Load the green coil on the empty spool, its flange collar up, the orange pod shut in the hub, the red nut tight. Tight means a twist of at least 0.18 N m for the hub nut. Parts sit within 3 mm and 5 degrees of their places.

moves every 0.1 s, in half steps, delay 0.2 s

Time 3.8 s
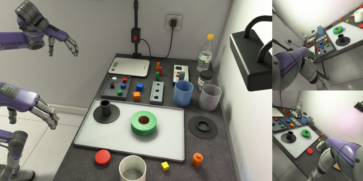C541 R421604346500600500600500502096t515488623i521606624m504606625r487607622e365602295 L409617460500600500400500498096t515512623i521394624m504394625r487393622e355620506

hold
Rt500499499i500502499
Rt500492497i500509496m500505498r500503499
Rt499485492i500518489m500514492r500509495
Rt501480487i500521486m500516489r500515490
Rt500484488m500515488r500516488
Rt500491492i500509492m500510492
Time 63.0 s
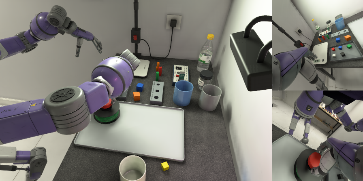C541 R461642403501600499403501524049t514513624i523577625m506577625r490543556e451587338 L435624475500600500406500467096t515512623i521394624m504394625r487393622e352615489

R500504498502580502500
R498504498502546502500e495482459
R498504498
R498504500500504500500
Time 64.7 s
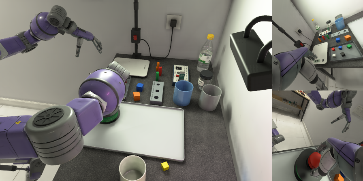C541 R461642403500600500448500586060t514508624i523584625m506583625r490542557e452582316 L436624475500600500406500467096t515512623i521394624m504394625r487393622e352615489

R500500500498400500500r500499504
R498500500498392500500
R498500502498390500500
R500500502498390500500
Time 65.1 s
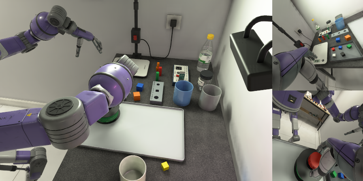C541 R461642403501600500410500544067t515506624i523587625m506587625r490540565e452587331 L436624475500600500406500467096t515512623i521394624m504394625r487393622e352615489

R500500500498390500500
R500500500498388500500e463480582
R500498500498390498500e468460562
R500498500498388498500
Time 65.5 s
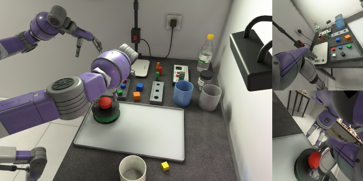C541 R461642403500600501406500465067t515505624i523587625m506587625r490540566e447589353 L436624475500600500406500467096t515512623i521394624m504394625r487393622e352615489

R500498498498388500500
R502502498498390500500e502482488
R502500500500390498500e511484477
R501498504500390498500e504454470 Le500500500
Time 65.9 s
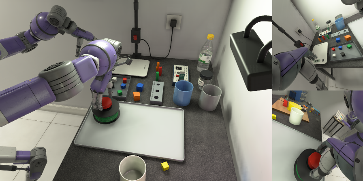C541 R461641402499600500462500408067t515505624i523587625m506587625r490540566e442581361 L435624475500600500406500467096t515512623i521394624m504394625r487393622e352615489

R500498502500392500500e498434467
R500500498500392500500
R500500498500390502500
R500500500500392502500
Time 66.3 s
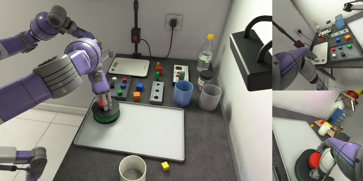C541 R462642403500600500542500409067t515505624i523587625m506587625r490540566e443573356 L436624475500600500406500467096t515512623i521394624m504394625r487393622e352615489

R500500502500392500500e523496414
R498500500500392500500e526516405
R500500500500390500500
R500500500500392502500
